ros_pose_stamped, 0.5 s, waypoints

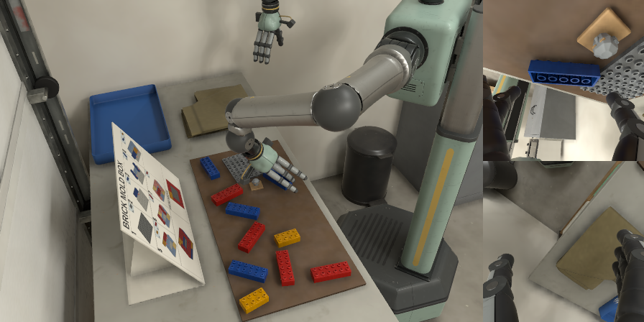R 559 24 233, 0 0 -100, 0 100 0, 126, tips 0 -75 145, 23 74 147, 0 74 147, -23 74 147. L 323 433 63, -15 -55 -82, 97 -26 -1, 112, tips 0 66 145, 23 -97 134, 0 -63 147, -23 -102 130. Base. Camera -160 1326 938, 43 -64 -64, -85 -52 -6
right_pose: {position: {x: 0.5592, y: 0.0236, z: 0.2331}, orientation: {x: 0.000, y: -1.000, z: 0.001, w: 0.001}}
right_gripper: {position: 0.1261}
right_thumb: {thumb_x: 0.0000, thumb_y: -0.0753, thumb_z: 0.1451}
right_index: {index_x: 0.0230, index_y: 0.0736, index_z: 0.1467}
right_middle: {middle_x: 0.0000, middle_y: 0.0736, middle_z: 0.1467}
right_ring: {ring_x: -0.0230, ring_y: 0.0736, ring_z: 0.1467}
left_pose: {position: {x: 0.3228, y: 0.4327, z: 0.0626}, orientation: {x: 0.756, y: 0.582, z: -0.240, w: 0.180}}
left_gripper: {position: 0.1117}
left_thumb: {thumb_x: 0.0000, thumb_y: 0.0661, thumb_z: 0.1452}
left_index: {index_x: 0.0230, index_y: -0.0970, index_z: 0.1340}
left_middle: {middle_x: 0.0000, middle_y: -0.0634, middle_z: 0.1469}
left_ring: {ring_x: -0.0230, ring_y: -0.1015, ring_z: 0.1302}
base: {forward: 0.0000, left: 0.0000, turn_left: 0.000}

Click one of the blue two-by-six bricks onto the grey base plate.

right_pose: {position: {x: 0.5593, y: 0.0233, z: 0.2330}, orientation: {x: 0.000, y: -1.000, z: 0.001, w: 0.001}}
left_pose: {position: {x: 0.3202, y: 0.4308, z: 0.0610}, orientation: {x: 0.748, y: 0.582, z: -0.254, w: 0.191}}
left_gripper: {position: 0.1121}
left_thumb: {thumb_x: 0.0000, thumb_y: 0.0654, thumb_z: 0.1446}
left_index: {index_x: 0.0230, index_y: -0.0990, index_z: 0.1320}
left_middle: {middle_x: 0.0000, middle_y: -0.0644, middle_z: 0.1467}
left_ring: {ring_x: -0.0230, ring_y: -0.1032, ring_z: 0.1292}
